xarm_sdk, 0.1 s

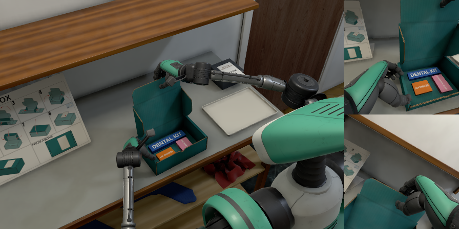R 679 68 274, 39 23 -89, 91 5 41, 10, tips 15 33 124, 21 59 125, 4 57 125, -13 57 122, -28 58 110. L 554 193 90, 5 -59 -81, -99 -13 3, 57, tips 16 -11 124, 21 -83 126, 4 -83 125, -13 -84 122, -27 -85 109. Base. Camera -223 529 1110, 62 -35 -70, -50 -87 -1
right.set_servo_cartesian([679.2, 68.3, 274.4, 155.5, -10.8, 98.3])
right.set_gripper_position(87)
right.move_thumb(15.4, 33.2, 124.0)
right.move_index(20.8, 58.8, 125.2)
right.move_middle(3.9, 57.2, 125.3)
right.move_ring(-12.9, 57.4, 121.8)
right.move_little(-27.6, 58.1, 109.6)
left.set_servo_cartesian([554.4, 193.2, 89.8, 177.7, -36.0, -81.3])
left.set_gripper_position(504)
left.move_thumb(16.5, -11.4, 124.4)
left.move_index(20.8, -83.5, 126.0)
left.move_middle(4.3, -83.1, 125.1)
left.move_ring(-12.6, -83.6, 121.7)
left.move_little(-27.4, -85.4, 109.1)
base.move(0.0, 0.0, 0.0)

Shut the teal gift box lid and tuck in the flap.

right.set_servo_cartesian([681.4, 69.4, 272.6, 155.6, -10.8, 98.3])
right.set_gripper_position(29)
right.move_thumb(15.4, 36.2, 124.0)
right.move_index(20.8, 54.3, 125.2)
right.move_middle(3.9, 52.2, 125.3)
right.move_ring(-12.9, 51.3, 121.8)
right.move_little(-27.6, 53.1, 109.6)
left.set_servo_cartesian([553.2, 193.3, 73.9, 177.5, -35.0, -81.6])
left.set_gripper_position(540)
left.move_thumb(-1.8, -8.3, 122.4)
left.move_index(20.3, -85.3, 126.1)
left.move_middle(4.3, -82.5, 125.2)
left.move_ring(-12.7, -83.4, 121.7)
left.move_little(-27.5, -85.4, 109.1)
base.move(0.1, 0.2, 0.0)
